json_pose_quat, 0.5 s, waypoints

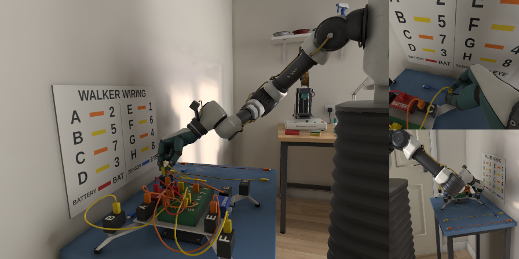R 446 -533 104, 55 13 -83, 30 -95 5, 0, tips 16 36 124, 16 58 126, 7 45 63, -10 43 56, -22 42 51. Base. Camera 883 -24 324, -74 -65 -16, -66 75 -4
{"arm": {"position": [0.446, -0.533, 0.104], "rotation": [0.020, -0.944, -0.151, -0.294], "gripper": 0.000, "thumb": [0.016, 0.036, 0.124], "index": [0.016, 0.058, 0.126], "middle": [0.007, 0.045, 0.063], "ring": [-0.010, 0.043, 0.056], "little": [-0.022, 0.042, 0.051]}, "base": [0.000, 0.000, 0.000]}

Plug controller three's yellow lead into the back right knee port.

{"arm": {"position": [0.444, -0.532, 0.098], "rotation": [0.021, -0.941, -0.168, -0.294], "thumb": [0.019, 0.065, 0.110], "index": [0.022, 0.028, 0.110], "ring": [-0.011, 0.043, 0.056], "little": [-0.021, 0.042, 0.051]}}
